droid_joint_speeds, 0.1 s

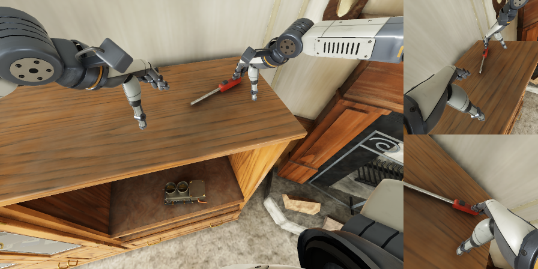R joints -52 126 39 92 94 -36 27, 541 -279 38, 2 0 -100, 99 15 2, 96, tips 15 -12 123, 21 106 124, 5 109 125, -13 107 122, -28 104 102. L joints 98 46 -79 119 80 -63 51, 424 15 130, -1 -24 -97, -85 51 -12, 96, tips 15 12 123, 21 -106 124, 4 -106 125, -12 -107 122, -28 -104 102. Torso joints 834. Camera 111 -18 396, 59 -15 -79, -25 -97 0

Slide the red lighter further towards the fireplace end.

[0.07, -0.25, -0.01, -0.06, 0.13, -0.08, -0.39, 0.00, 0.000, 0.000, 0.000, 0.000, 0.000, 0.000, -0.005, -0.009, -0.004, 0.000, 0.000, 0.000, 0.000, 0.000, 0.000, 0.00, 0.00, 0.00, 0.00, 0.00, 0.00, 0.00, 0.00, 0.000, 0.000, 0.000, 0.000, 0.000, 0.000, 0.000, 0.000, 0.000, 0.000, 0.000, 0.000, 0.000, 0.000, 0.000, 0.000]
